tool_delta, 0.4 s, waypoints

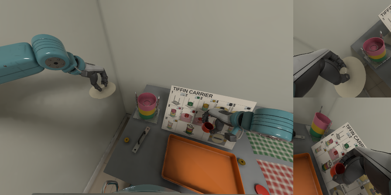R 293 427 228, 0 100 0, -16 0 99, 37, tips 16 17 125, 21 69 125, 4 69 125. L -215 302 367, 0 100 0, -26 0 -97, 20, tips 16 -28 124, 22 -63 125, 4 -63 125. Base. Head 0 46. Camera 629, 0 72 69, 100 0 0

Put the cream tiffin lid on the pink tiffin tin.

R623586476499500513485t499515497i499491498m501494498 L500500500500500500485t500485496i499509498m501507497 B500500500 E500500
